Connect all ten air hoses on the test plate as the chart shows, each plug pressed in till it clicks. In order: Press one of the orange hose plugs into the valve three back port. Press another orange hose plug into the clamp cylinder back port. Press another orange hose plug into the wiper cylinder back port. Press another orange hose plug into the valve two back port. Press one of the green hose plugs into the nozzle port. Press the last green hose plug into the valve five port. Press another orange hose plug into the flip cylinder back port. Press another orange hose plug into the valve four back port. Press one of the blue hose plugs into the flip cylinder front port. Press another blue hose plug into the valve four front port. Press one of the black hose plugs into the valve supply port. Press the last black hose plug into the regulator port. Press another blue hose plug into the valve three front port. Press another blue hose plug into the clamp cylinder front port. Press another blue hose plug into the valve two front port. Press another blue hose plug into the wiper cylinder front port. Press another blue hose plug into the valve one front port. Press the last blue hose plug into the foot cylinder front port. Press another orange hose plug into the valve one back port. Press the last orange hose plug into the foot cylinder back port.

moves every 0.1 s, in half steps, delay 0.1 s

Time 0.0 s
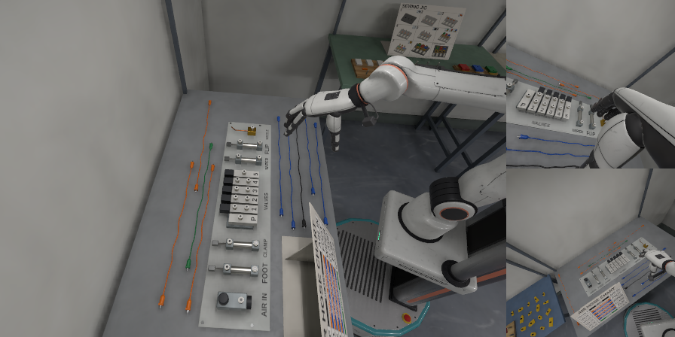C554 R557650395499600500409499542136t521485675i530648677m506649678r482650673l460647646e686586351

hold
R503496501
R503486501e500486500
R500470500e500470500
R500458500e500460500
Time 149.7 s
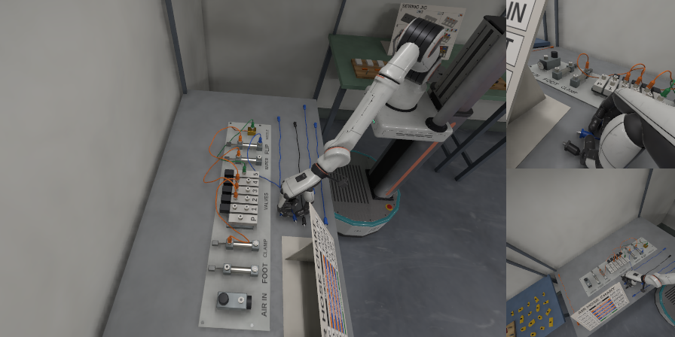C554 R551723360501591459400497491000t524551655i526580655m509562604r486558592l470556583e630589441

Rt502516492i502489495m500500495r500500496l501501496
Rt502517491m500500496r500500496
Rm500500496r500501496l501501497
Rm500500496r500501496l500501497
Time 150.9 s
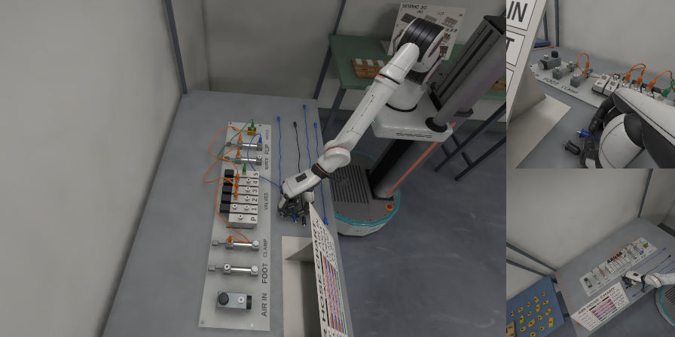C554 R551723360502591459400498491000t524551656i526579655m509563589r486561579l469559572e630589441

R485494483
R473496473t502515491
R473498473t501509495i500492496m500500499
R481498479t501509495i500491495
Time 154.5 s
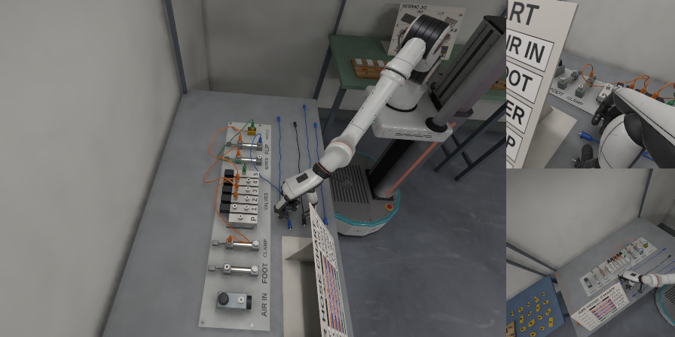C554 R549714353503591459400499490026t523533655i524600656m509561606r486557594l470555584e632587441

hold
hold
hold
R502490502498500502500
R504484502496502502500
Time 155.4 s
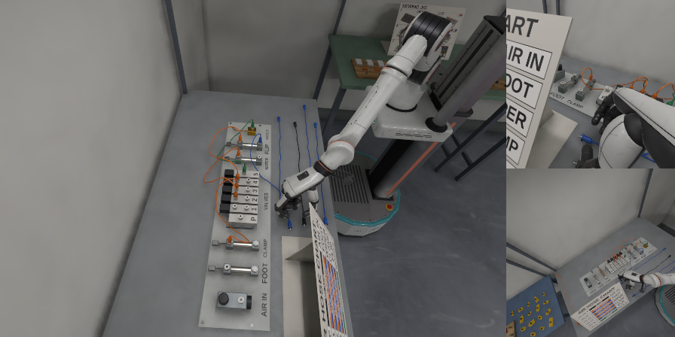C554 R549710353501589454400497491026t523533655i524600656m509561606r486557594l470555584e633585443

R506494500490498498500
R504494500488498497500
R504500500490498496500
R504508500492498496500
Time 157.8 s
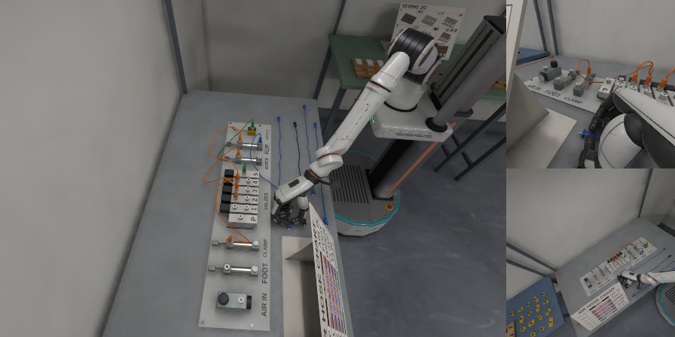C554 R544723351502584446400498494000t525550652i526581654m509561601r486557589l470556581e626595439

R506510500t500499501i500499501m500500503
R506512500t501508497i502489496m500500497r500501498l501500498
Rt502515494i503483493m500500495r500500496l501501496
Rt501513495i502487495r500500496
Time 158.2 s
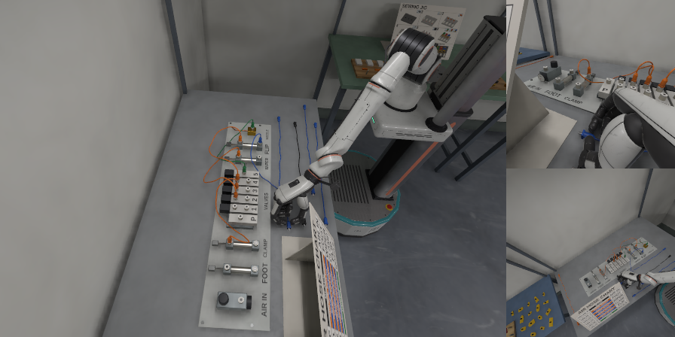C554 R544723351501584447400498494000t525550653i527580654m509562601r486558589l470556581e626596439

Rm500500495r500501496l501501497
Rm500500496r500501496l501501497
Rt501513494m500500496r500501496l500501497
Rm500500496r500501496l500501497
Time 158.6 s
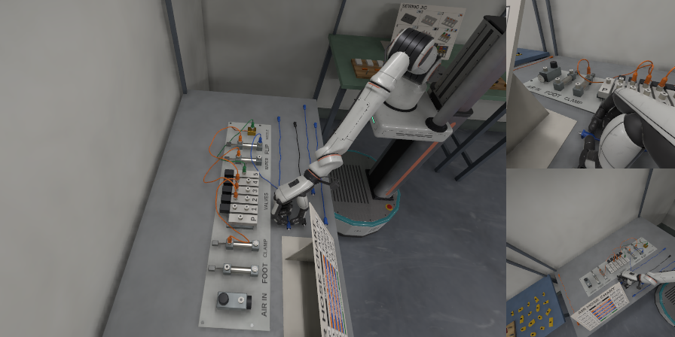C554 R544723351502584445400498494000t525550654i527579654m509561596r486558585l470558577e626596439

hold
Rm500501496r499501496l500501497
hold
hold
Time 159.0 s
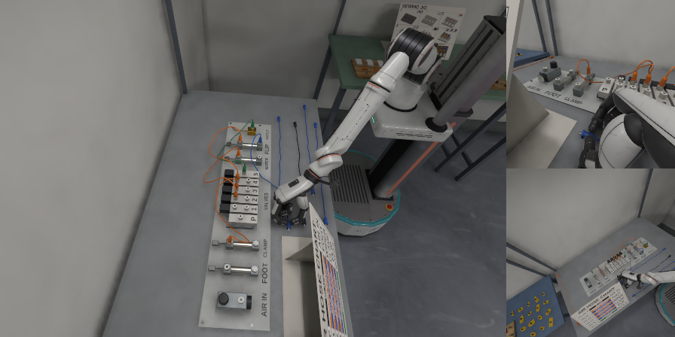C554 R544723351502584445400498494000t525550654i527579654m509562591r486559581l469559574e626596439

R508508502t501511494i501491496m500501498r500501499l500500499
R508506502t501505498i501496499m500501500r500501500
R506506502506500498500t500499500i501500500m500500501r500500501l500500501
R506506502510500498500i500501500
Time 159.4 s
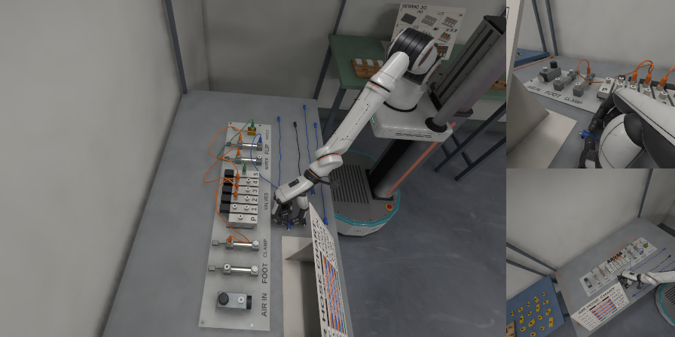C554 R544723351502584447400499494000t525550654i527579654m509563590r486560580l469559573e626595439

R506504500512500501500t500498500i500502500
R504498500512500503500t500497500i499503500
R504496500512500501500l501500500
R502496500510500500500
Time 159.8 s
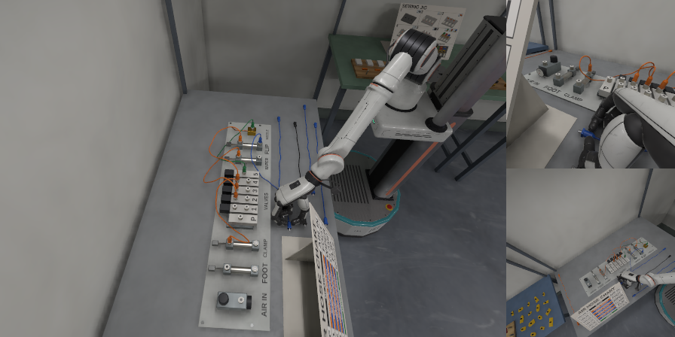C554 R545724352502589455400499494004t525547654i526582654m509563591r486559581l469559574e627595438

R502496498510500502500i500503501m500499504r500499503l501498503
R504500502i499503502m500499508r500497504l501497504
R504502502502500500500t500500501i499503502m500500508r500497505l500499503
Rm500500506r500498504l500500502
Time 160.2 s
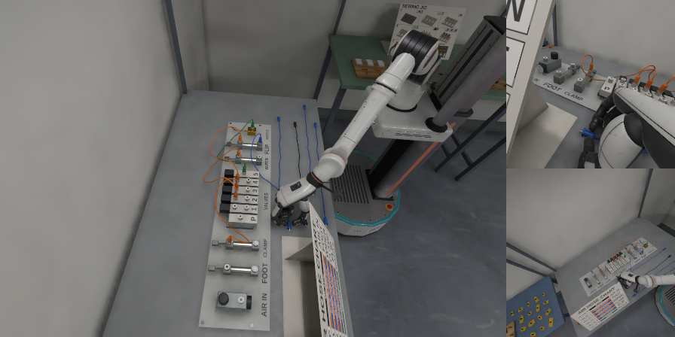C554 R545724351501591459400499495006t525546654i525585656m509562598r486556585l469556577e628596437

Ri500501500r500500503l501500502
Rl501500502
Rm500500502r500500502l501499504
Rm500500503r500500503l501499504
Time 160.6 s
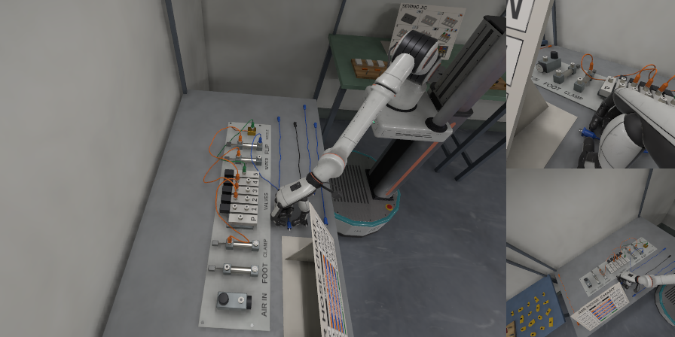C554 R545724351502591459400499495006t525546655i525586656m509561601r486556588l469557580e628596437

Ri500501500r500500503
Rt500505500i500496501m499500503r500501504l500499503
R502500502l500500502
Ri500495500
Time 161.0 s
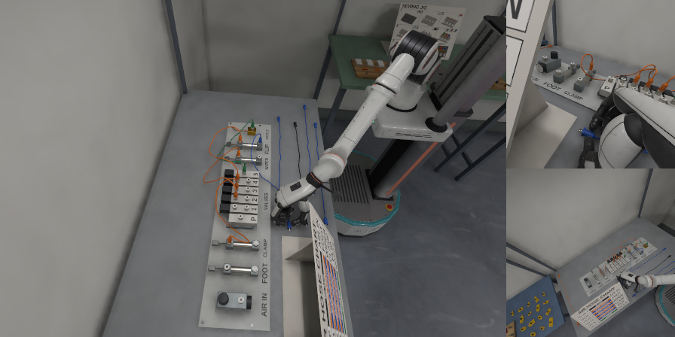C554 R545724351501591459400499495002t525550655i525584657m509561605r486557593l470555584e628596437

Rt500503500i501495500
Rt499498500i500499500m500501501
Rt500503497i501495497m500501499r500500499l500500498
Rt501509495i502490494m500500496r500500496l501500496
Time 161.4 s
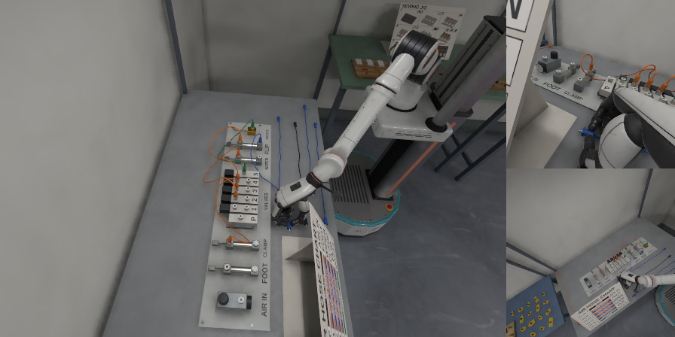C554 R545724351502591459400499495000t525550654i526582657m509562605r486557593l470556584e628596437

Rt501514493i502487492m500500495
Rt501511496i501490495m500500495r500500496l501501496
Rt501507498i501494498m500500495r500500496l501501496
Rt501505499i501496499m500500496r500500496
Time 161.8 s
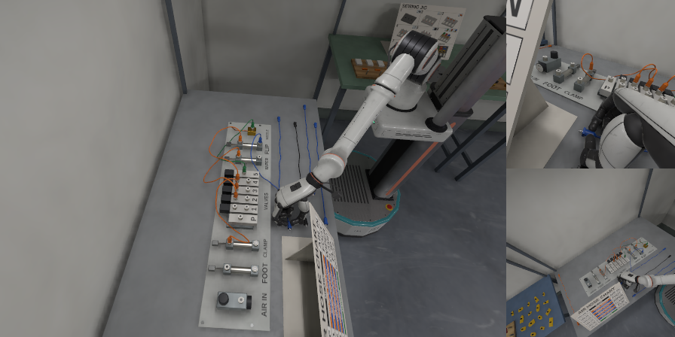C554 R545725351502591459400499495000t524552653i526580656m509562598r486557588l470556579e628596437

Rm500500496r500501496l500501497
Rm500500496r500501496l500501497
Rm500500496r500501496l500501497
Rm500500496r499501496l500501497
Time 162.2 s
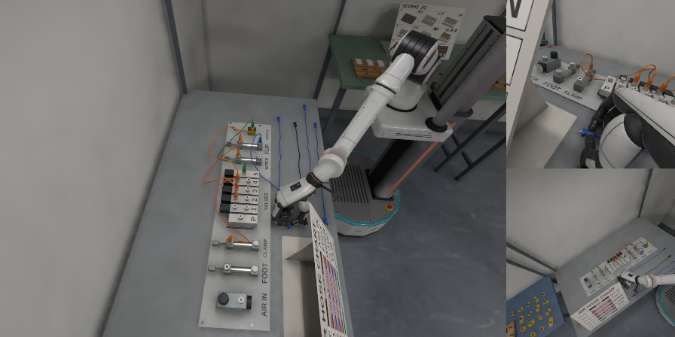C554 R545725351502591459400499495000t524552654i526580656m509562593r486558583l470558575e628596437

hold
Rm500501497r499502498l500501498
R502484502
R502460502502498500500m500502499r500502499l500501499
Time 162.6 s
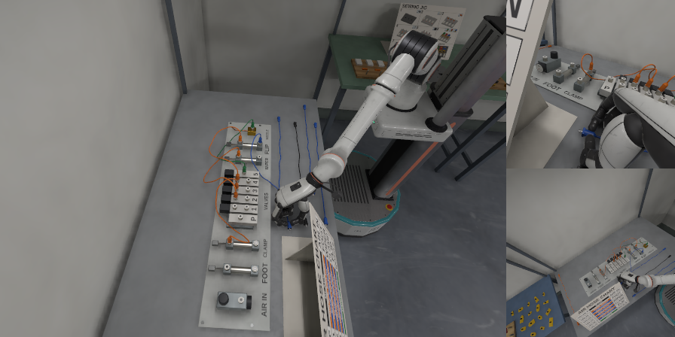C554 R545724352502591459400499494000t524552654i526580656m509563589r486559580l469559573e628595437

R498438506508492508500t502507497i501493497r500502499
R491428514515480521500
R483436521523472529500t502509496i501492496
R473450531530466533500t501510496i501491496
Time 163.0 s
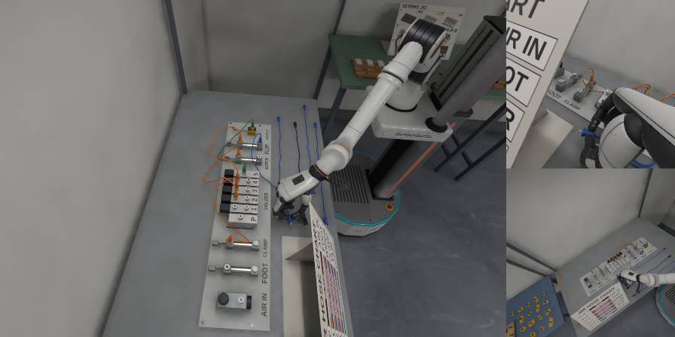C554 R542710354493595469403487481000t525552654i526580656m509564589r486561579l469560572e632587441

R466468538532466536500t502512495i502490495
R462472540532466538500t502513494i502488494
R462472542532466538500t502514493i502487493
R462474542530466535500i502487493
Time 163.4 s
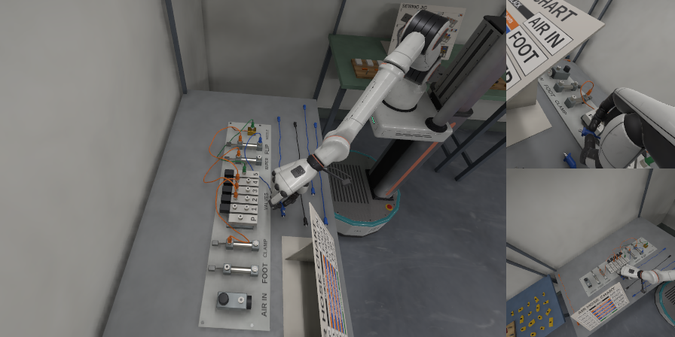C554 R533704364472595489418471451000t525553654i526580656m509564589r486561579l469560572e631584445

R458476546532464536500t502514493i503486493
R458478546532464536500
R458480548530466535500
R458482550530466535500
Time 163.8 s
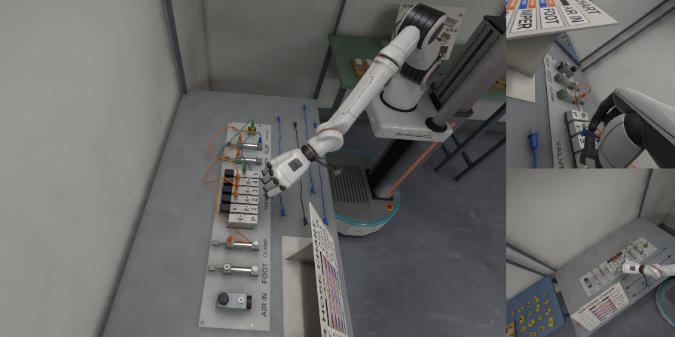C554 R522698375448585502444467424000t525553654i527579656m509564589r486561579l469560572e629582450

R458482548530464533500
R456482550532462534500
R458484548530462533500
R460484546530460533500
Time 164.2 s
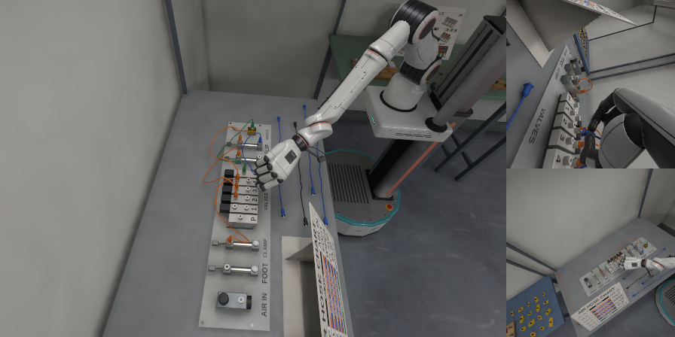C554 R511694385426567503476479405000t525552654i527579656m509564589r486561579l469560572e625582456

R466492540529464529500
R475502531525468523500
R485518519517476515500
R496534510506488506500
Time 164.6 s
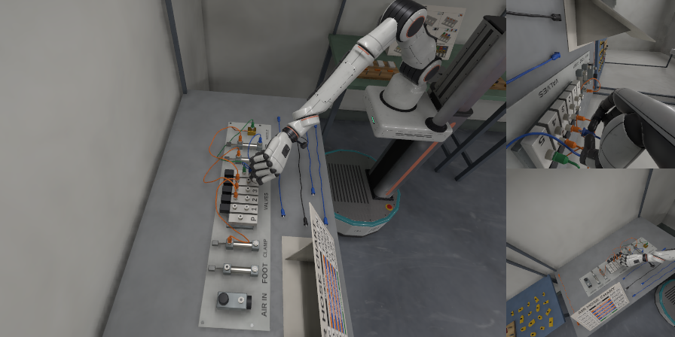C554 R505694391415553495502495400000t525552654i527579656m509564589r486561579l469560572e620584460

R502536504
Rt502513494i501488494m500500499
R502500500t502511495i501490495
R502496502t501507497i500494497r500501499
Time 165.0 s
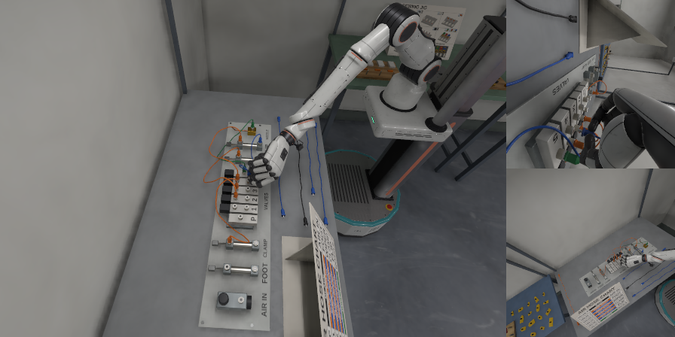C554 R505699391415552494504496400000t525552654i526580657m509564589r486561579l469560572e618587460

hold
R502500502500500504500
R502504502501500512500i501494497
R504508502501500516500i501493497
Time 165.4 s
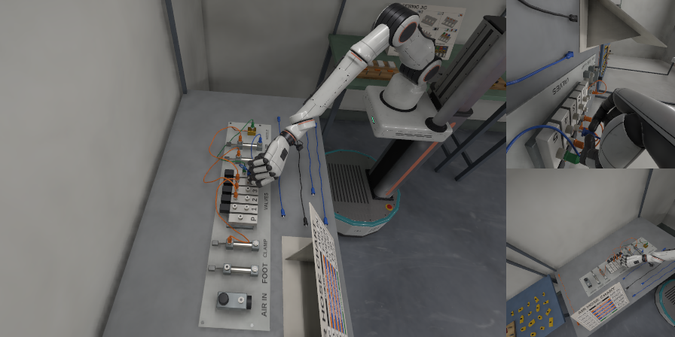C554 R504699391414551494504496400000t525552654i526580657m509564588r486561579l469560572e617587460

R504508504501500518500t502507497i501494497
R504508506501500514500
R502508504t502508496i502492496
R500508502t501507497i501493497
